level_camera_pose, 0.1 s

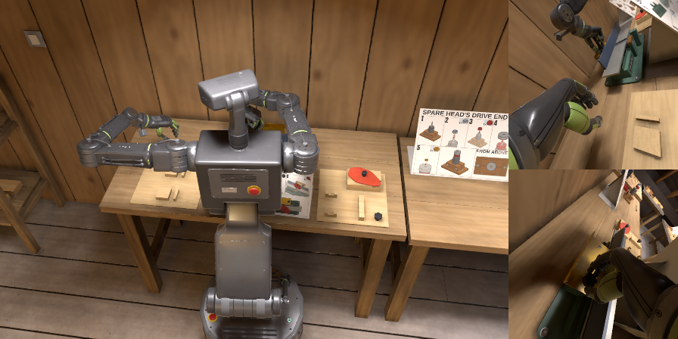R -55 1357 1585, -5 100 1, 99 5 -14, 25, tips 14 27 124, 24 68 126, 6 68 125, -10 42 56, -22 41 51. L -412 1332 1505, 23 97 12, -86 26 -43, 24, tips 15 -27 124, 21 -66 126, 5 -66 125, -13 -67 121, -27 -68 110. Base. Camera 1501, -2 72 70, 100 3 0
R486839646495600501599505486025t500500500i500500500m500500500r500500500l500500500 L397833626523597512414526457024t500500500i500500500m500500500r500500500l500500500 B500500500

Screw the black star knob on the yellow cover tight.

R486839647495600501599505486011t505518495i498489497m500492497
